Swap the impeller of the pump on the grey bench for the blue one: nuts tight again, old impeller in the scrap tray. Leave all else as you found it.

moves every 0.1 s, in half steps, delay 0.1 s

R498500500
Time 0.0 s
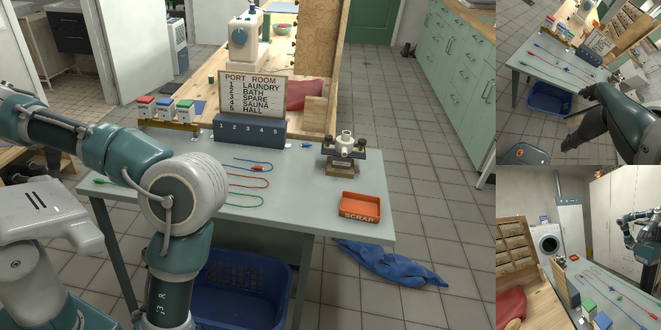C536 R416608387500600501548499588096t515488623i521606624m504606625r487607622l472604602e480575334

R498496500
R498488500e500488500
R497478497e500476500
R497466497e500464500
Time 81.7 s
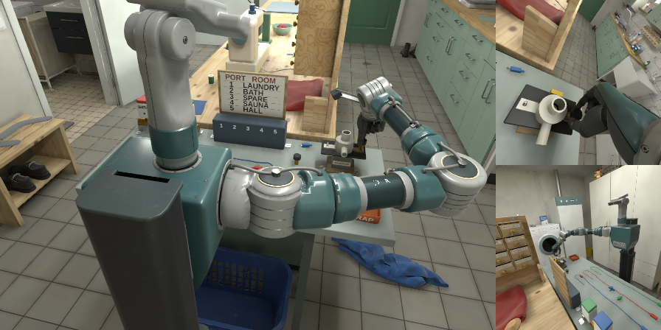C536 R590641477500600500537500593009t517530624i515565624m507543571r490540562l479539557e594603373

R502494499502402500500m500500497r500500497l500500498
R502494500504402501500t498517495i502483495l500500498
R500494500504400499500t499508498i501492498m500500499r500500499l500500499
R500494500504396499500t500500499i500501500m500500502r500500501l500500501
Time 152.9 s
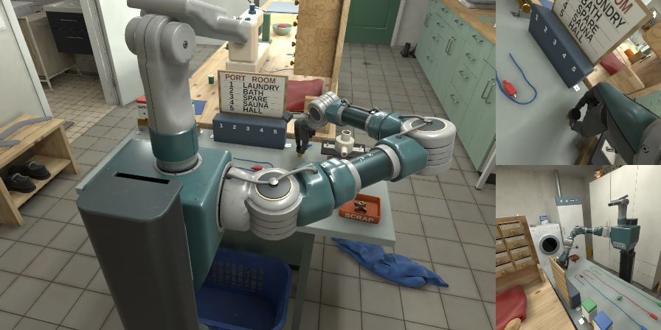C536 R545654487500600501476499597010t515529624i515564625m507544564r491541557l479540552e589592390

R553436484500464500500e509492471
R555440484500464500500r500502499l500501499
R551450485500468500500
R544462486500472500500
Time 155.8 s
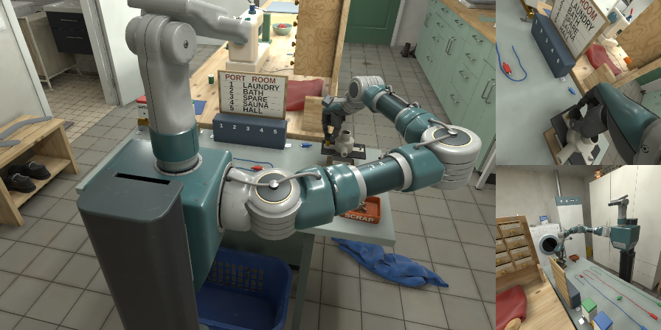C536 R565641482500600501480499598011t515529624i515564625m507545563r490543556l478542551e592590379

R496504499498592500500t503511497e493492523
R496504499498598500500t503512497i502488497
R496504499500602500500t503513497i502487497
R496504499500604500500t502511497i501490497
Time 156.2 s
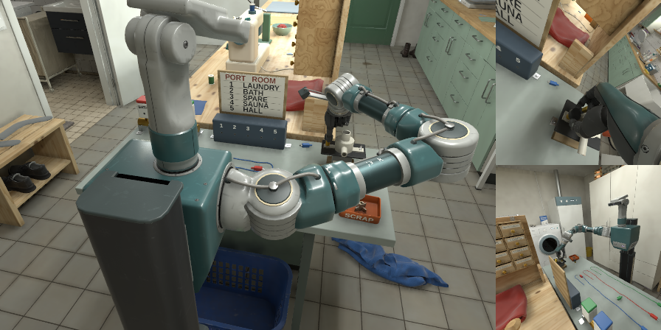C536 R565641482500600501544499590011t515528624i515564625m507545563r490543556l478542551e590588386

R496504499498606500500t501504499i500497499
R494504499498592500500t501500500i500501500e462484573
R496502499498520500500t501499500i500502500
R499500498498444500500t501498500i500502500
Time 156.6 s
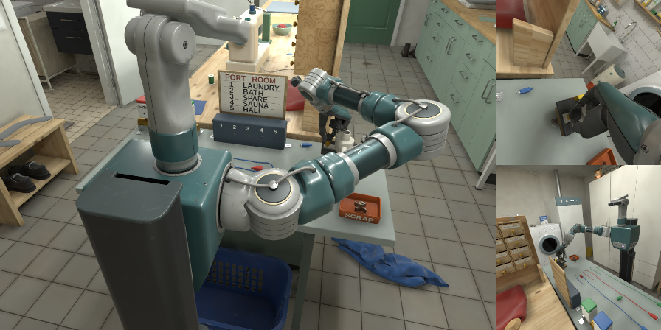C536 R565641483500600502589499545013t514527624i515566625m507545563r490543556l478542551e584585397

R502498492500400500500t500497500i500501500e539520421
R499498494500390498500e535522422
R499498498502394499500i500501500m500500501
R496496501502402499500m500499502r500499502l500499501
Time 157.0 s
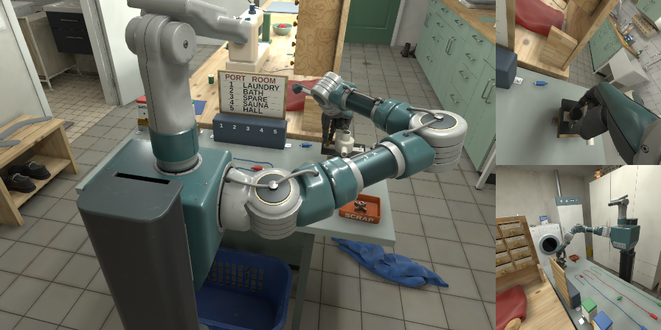C536 R565642482500600500551500586016t515525624i515567625m507545563r490543556l478542551e590588386

R498496501502408500500
R498496500502410500500m500499505r500499504l500499503e505512487
R499498498502412500500t500502500i500497500m499500510r500498509l501498508
R498496500502414499500i500498500
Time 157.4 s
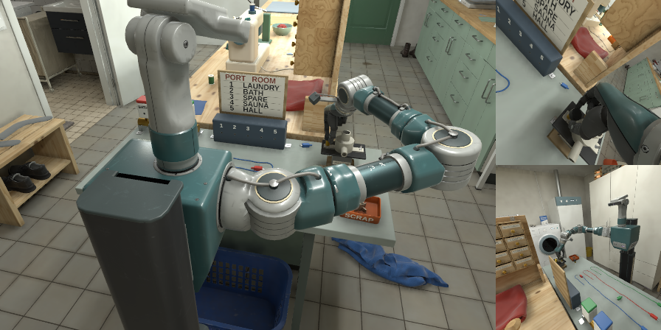C536 R565641482500600500479500598016t515525624i515568625m507543567r490541559l478541553e592592379

R496498499502412499500t501509498i501491498m500500503r500499504l501499504e494542535
R496498499502448500500t500503500i500499500m500500501r500500501l500500502
R497502497500516502500t500506499i500494499l501500500
R497500497500570500500t500514496i502487496m500500498r500500498l500501498
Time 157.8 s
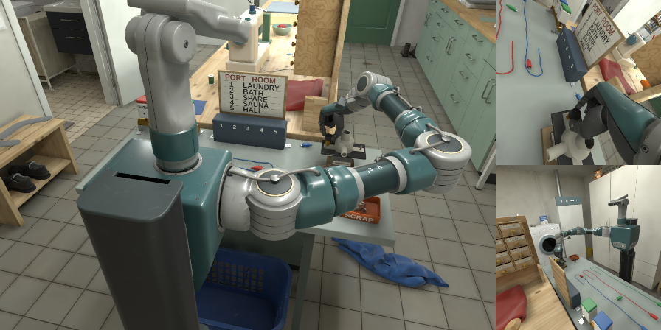C536 R565641483500600501440499580012t516527624i515565625m506543573r490540566l479539559e592597383

R497500495500588500500t501521494i503480493m500500497r500500497l501500497
R499500498500590500500t503520494m500500497l501500497
R498500500498592500500t504519494i503479493m500500497r500500497l501501498
R496500499498594500500m500500497r500500497l500500498e495504521
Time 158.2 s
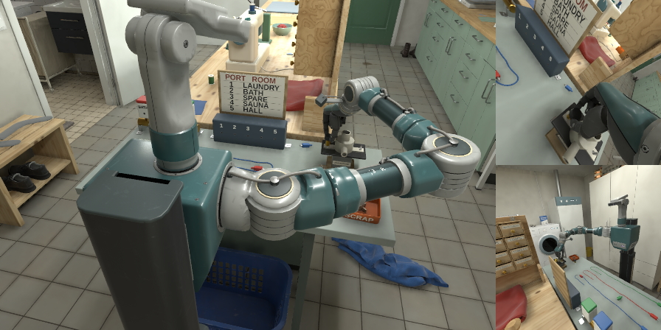C536 R565641482500600501496499600010t514529624i515564625m506543570r490540563l479539556e593595380

R497500497500598500500m500500497l500500498
R497500497500604500500m500500497r500500497l500500498
R496500499498610500500t502512497i502488496m500500499r500500499e469482577
R494500499498612501500t500502500i500498500m500500501r500500501l500500501
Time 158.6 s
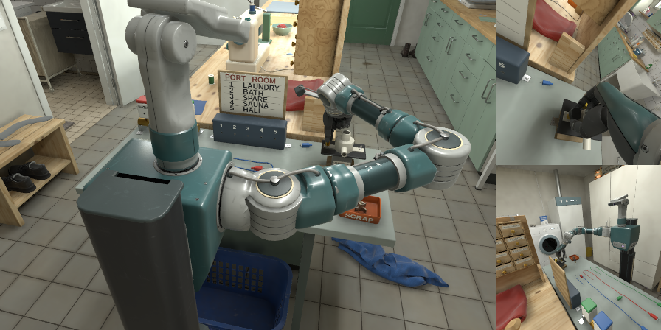C536 R565641482500600501561499579010t514529624i515564625m507543567r490540559l479540554e589594390

R494500499498580500500t500499500i500501500m500500502
R497500497498498500500t500499500i500501500
R499500496498426500500t501498500i500501500
R501498494500394500500e535510420
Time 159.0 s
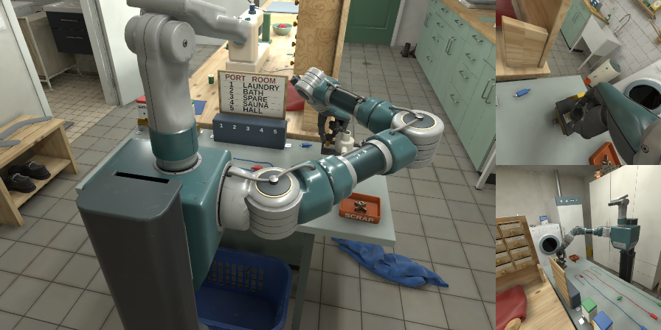C536 R564641483500600501586500552013t514527624i515567625m507543568r490540561l479540555e586593397

R499498498502390499500i500501500
R496498501502396499500
R496498501502400500500
R498498500502402500500
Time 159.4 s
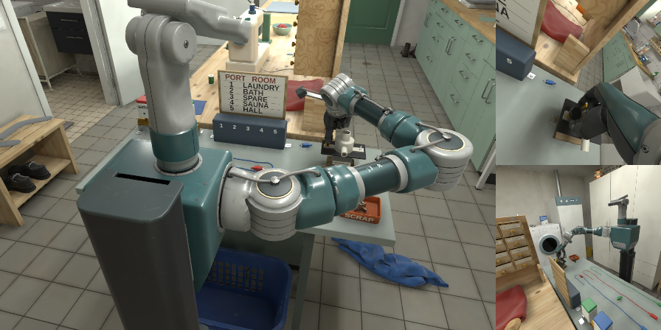C536 R565641482500600500521500598015t514526624i515568626m507543568r490540561l479540555e593597381

R498496500502404500500t501500500i500499500m500500504r500500503l500500503
R498496500502406500500t501501500i500498500m500500506r500500505l500499505e497510512
R496496501502408500500t501507499i501492498m500500504r500501503l500500503
R496496499504430501500t501514497i502485496m500501499r500501499l500500499e493522529
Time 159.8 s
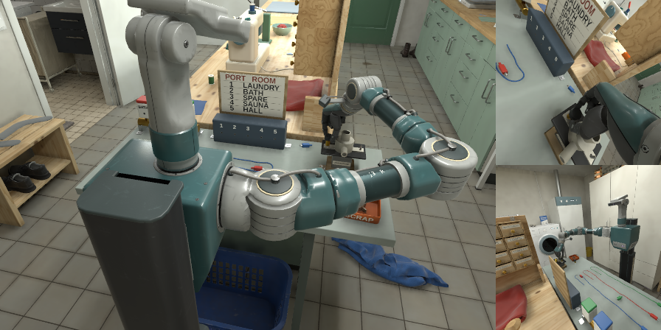C536 R565641482500600500456500590014t515526624i515567626m507543573r490540565l478539558e592599382

R497500497502496500500t502521494i503479493m500500497r500500497l501501497
R499500498500558500500i503481494m500500497r500500497
R499500496500590500500t502521494m500500497r500500497l501501498
R499500498500594500500m500500497r500500497l500500498
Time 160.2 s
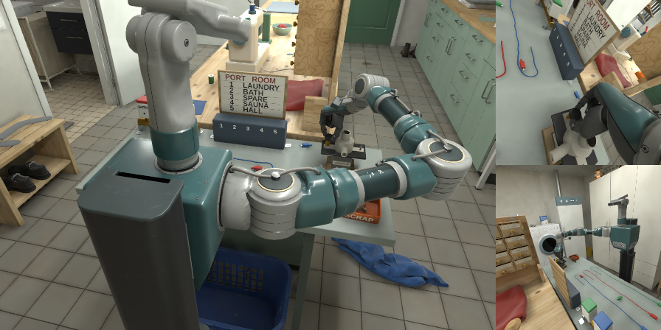C536 R565641482500600501462500592010t515529624i515564625m507543570r490540562l479540556e593600380

R499500498500594500500i503480493m500500497l500500498
R498502500498598501500t503519494i503481493m500500497r500500497l500500498
R496502499498602501500t502517495i502483494m500500497l500501498
R496502499500608500500t502516495i503484495m500500497l500501498
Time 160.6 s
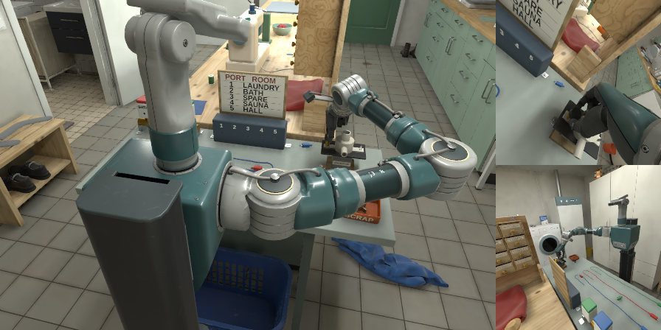C536 R565641482500600500528500596010t515529624i515564625m507544566r491540559l479540553e592598384

R497502497500610500500t501510497i501490497m500500499l500500499
R497502497498612500500t500502500i500498500m500500501r500500501l500499501
R496500499498578500500t500499500i500501500m500500502
R496500499498498500500t500499500i500501500
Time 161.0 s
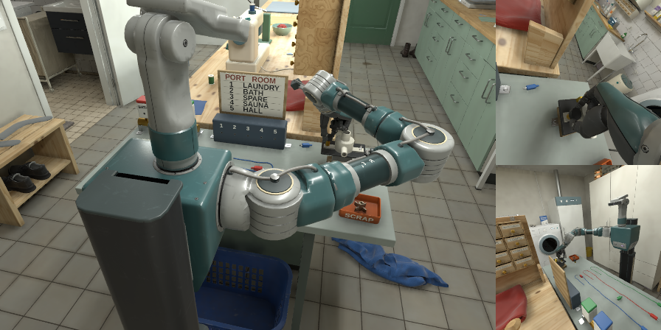C536 R565641483500600502586499551012t514528624i515565625m507544565r491540558l478540553e586598398

R499500496500428500500t501498500i500502500
R501500494500396500500
R499498498500390500500e528506424
R496496501502392500500t500499500m500500501
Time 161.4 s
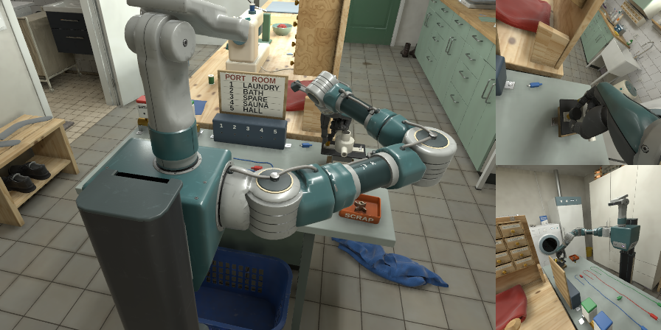C536 R565642482500600500554500584015t514526624i515568625m507544566r491540559l478540553e591600385

R496496501502396499500m500500502r500500502l500500502
R496496499502400499500
R498496501504404501500t501501500i500499500m499500507r499500506l501499506
R498496500503406503500t500502500i500498500r499500506
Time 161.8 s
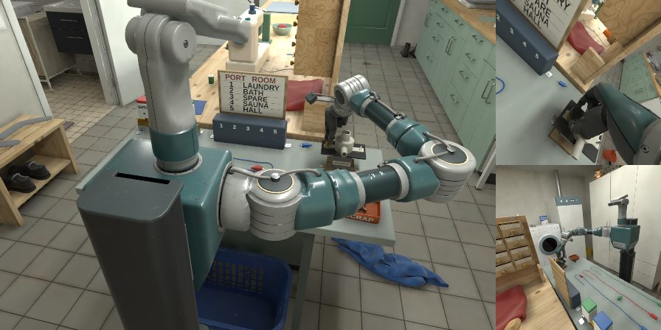C536 R565642482501600500485500599016t514525624i515568625m507543568r491540561l478540555e593601380

R498496500502404500500t501508498i501492498m500500504r500500503l500500503e492508533
R496496499502436500500t501515496i502485496m500500498r500501498l500501498
R496498499502508500500t502521494i503479493r500500497
R497498497500568500500m500500497r500500497
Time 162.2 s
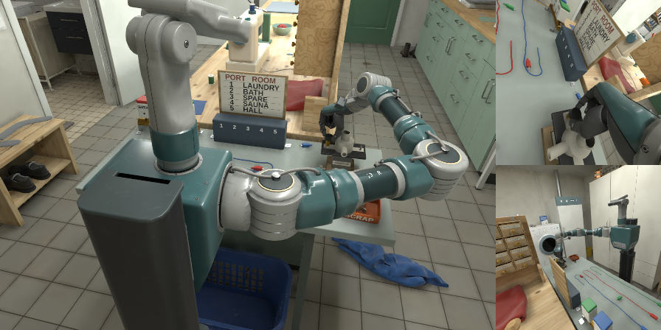C536 R565642483500600500439499579011t516528624i515565625m506543572r490540564l478540558e592602383

R497498497500590500500m500500497r500500497l501501498
R496498499500592500500m500500497l501501498
R499500498500596500500m500500497r500500497l500501498
R498500500500598500500m500500497r500501497l500500498e492484525
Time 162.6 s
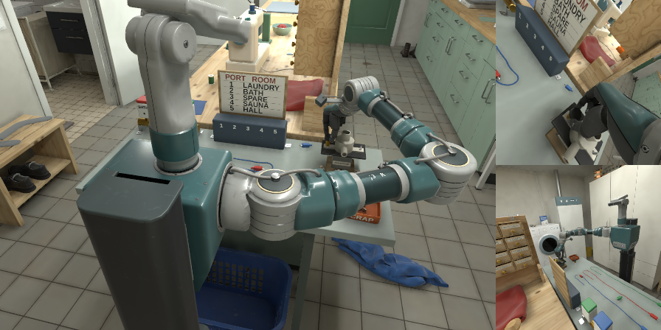C536 R565641482500600501496499600010t514529624i515565625m507543568r490541560l479541555e593600380

R496500499498602500500
R496500499498604500500t503517495i503484495m500500498l500500498
R496500499500606500500t501507498i501493498m500501500l500501500
R497500497500602500500t500499500i500501500m500500501r500499501l500500501
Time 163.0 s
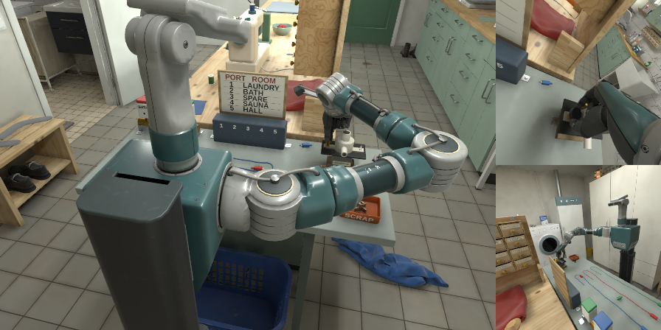C536 R565641482499600501563500578010t514529624i516565625m507543565r490541558l478541553e589598391

R497500497498572500500m500500502
R496500499498534500500t501499500i500502500
Rt501499500
hold
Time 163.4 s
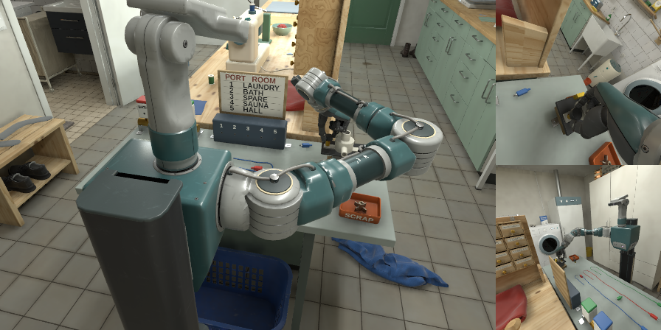C536 R565641483500600501589500546013t514527624i515567625m507543567r490540559l478541554e585598398

hold
R496498499
R498498500500496498500
R498496500500466498500e515496471
